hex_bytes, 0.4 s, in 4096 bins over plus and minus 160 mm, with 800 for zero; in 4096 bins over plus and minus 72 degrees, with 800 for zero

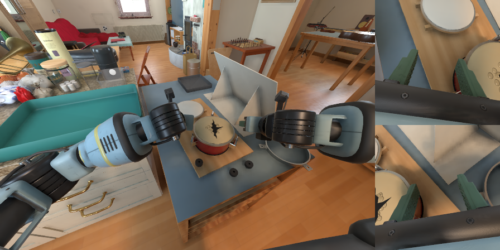R 244 333 351, 7 66 74, 99 1 -10, 62. L -29 337 370, 7 67 74, 100 0 -10, 62. Base. Head -7 44. Camera 455, 0 69 72, 100 0 0

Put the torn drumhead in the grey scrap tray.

7FC7E38008008008006EB80E8008218098007FD70B800800800800800
